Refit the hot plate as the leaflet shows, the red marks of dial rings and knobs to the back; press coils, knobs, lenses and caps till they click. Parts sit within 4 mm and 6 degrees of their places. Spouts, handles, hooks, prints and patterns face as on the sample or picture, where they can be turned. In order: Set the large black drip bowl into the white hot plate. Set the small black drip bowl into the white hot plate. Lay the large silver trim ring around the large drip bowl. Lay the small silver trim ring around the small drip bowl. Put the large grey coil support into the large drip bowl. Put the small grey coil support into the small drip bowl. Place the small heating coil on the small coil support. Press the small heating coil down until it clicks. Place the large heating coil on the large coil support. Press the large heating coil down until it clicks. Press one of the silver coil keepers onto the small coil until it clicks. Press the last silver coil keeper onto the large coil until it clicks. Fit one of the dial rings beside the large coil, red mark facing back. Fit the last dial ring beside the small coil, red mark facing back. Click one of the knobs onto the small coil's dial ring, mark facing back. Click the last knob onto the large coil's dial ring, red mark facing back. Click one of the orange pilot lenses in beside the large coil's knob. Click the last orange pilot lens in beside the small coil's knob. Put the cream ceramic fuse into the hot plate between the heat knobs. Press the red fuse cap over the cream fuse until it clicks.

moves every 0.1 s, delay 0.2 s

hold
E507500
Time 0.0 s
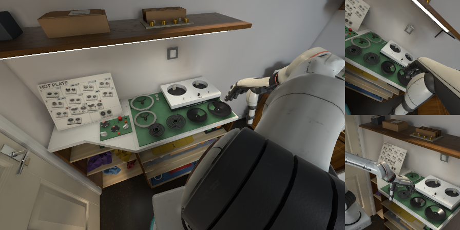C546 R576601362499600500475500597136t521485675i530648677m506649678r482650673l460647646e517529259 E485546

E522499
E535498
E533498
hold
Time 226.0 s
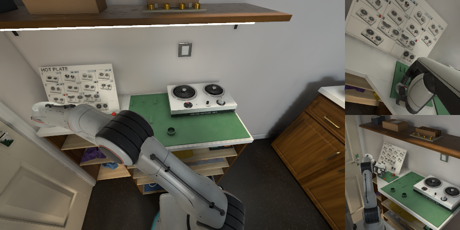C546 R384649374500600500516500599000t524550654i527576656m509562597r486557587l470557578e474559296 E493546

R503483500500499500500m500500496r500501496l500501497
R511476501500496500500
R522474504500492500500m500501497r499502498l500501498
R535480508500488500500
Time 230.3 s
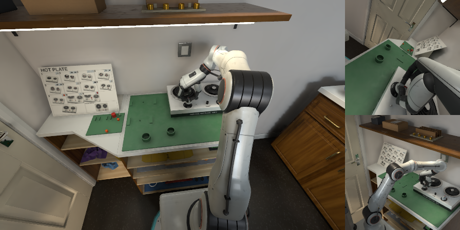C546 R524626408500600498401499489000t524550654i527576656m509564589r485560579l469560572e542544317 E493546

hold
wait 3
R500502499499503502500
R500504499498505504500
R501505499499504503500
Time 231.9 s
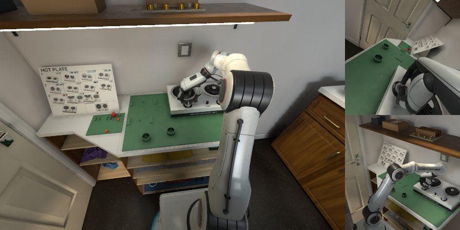C546 R523630408495600497400495495000t524550654i527576656m509564589r485560579l469560572e543544318 E493546

R500510499
R501512499
R501515499
R501516499
hold
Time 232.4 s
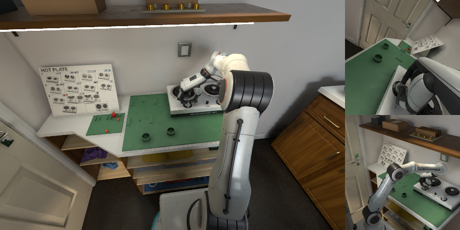C546 R523631408495600497400495495000t525550653i527576655m509564589r485560579l469560572e543545318 E493546

hold
R500502500t501509499i501493498m500500501r500501500
R500503500t501510498i501491497
R500501499t501510497
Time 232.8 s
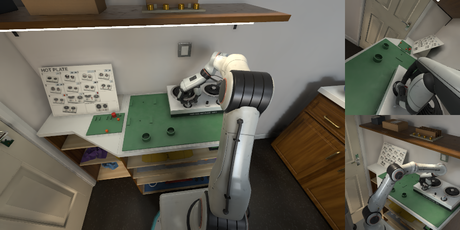C546 R523631408495600497400495495000t525550652i527577654m509564589r485560579l469560572e543545318 E493546

R500497499500500500500
R500496499
hold
hold
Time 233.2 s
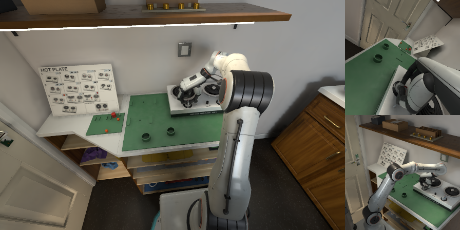C546 R523631408495600497400495494000t524550654i526576656m509564589r486561580l469560572e543544318 E493546

hold
hold
R500497499
hold
hold
hold
R500499499
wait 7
Rt501507497i502493496
R500498499t500502499i500498499
R500496499t500499500i500501500
Rt500499500i499501500r501500500l499500500
Rt500498500i500502500
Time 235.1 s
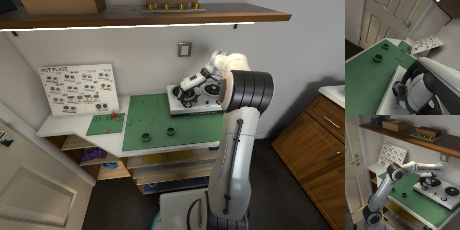C546 R523630408495600497400495495000t524550654i527577657m509564589r486561580l469560572e543544317 E493546

Rt500498499i500502499
Rt500494500i499508499m500500503r499499502l501500502
Rt500496500i499508500m500499508l502496504
Rt500499500m500499508r499497509l501498504
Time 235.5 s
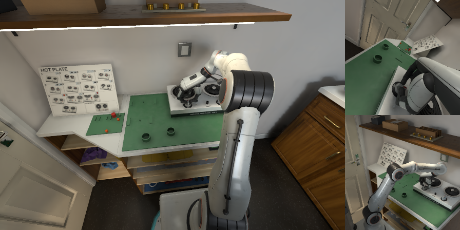C546 R523630408495600497400495495002t524548655i526579657m509564589r487561580l468560572e543544317 E493546

Rt500502500m499500509r500498505l501498507
Rm500500503l501499506
Rm500500503r500500503l500500504
R501497499m500500503l500500502
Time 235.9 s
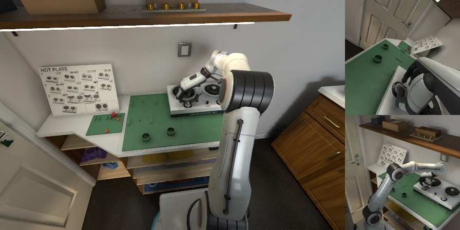C546 R523630408495600497400495495009t524545654i525587657m509563599r486558587l469557578e543544317 E493546

R501491499r500500503l501500503
R499483499m500500503r500500503l501500502
R495473499m500500502r500500503l501500502
R488470498m500499502r500499503l501499501
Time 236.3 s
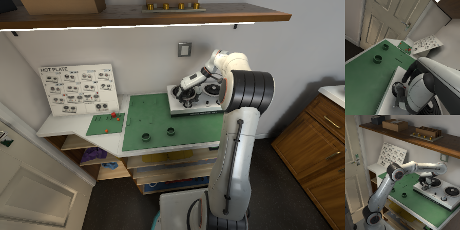C546 R523628408495600497400495495008t524546655i525587657m509563603r486558590l469556583e543544317 E493546

R472482495t500503499i500497499m500499500r500499501l501499500
R457497493500499499500t501500500i500499500m500500501r500500501
R449506492t500503499i500497499m499500500r500500499
R448508491t500500501i500500501m500500501r500500501
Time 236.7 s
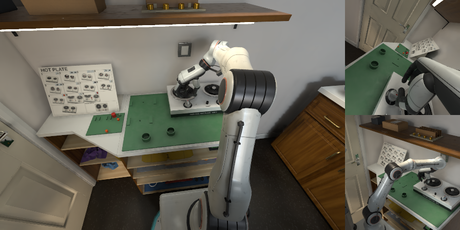C546 R520619407495600497400495495007t524546655i525587657m509562605r486557593l470555585e541542314 E493546

R449510491501499500500m500500501
R449510491i500501500
R449510492
R448510491501499501500
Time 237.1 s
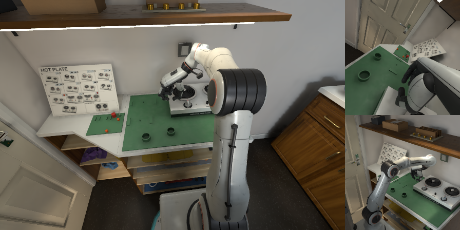C546 R495622404498600497400497493005t524548655i525586657m509561605r486557594l470555584e533540312 E493546

R450510492
R450510492502499500500
R450510492
R449510491
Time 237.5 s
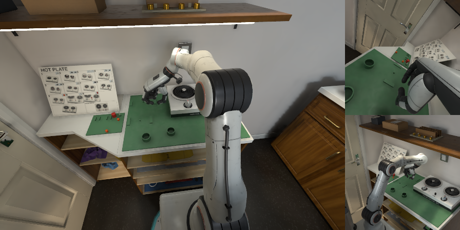C546 R473627401498600497400498492005t524547655i525587657m509562605r486557594l470555584e526541312 E493546

R449510492501499501500
R450510492
R449510492501499501500
R449510492
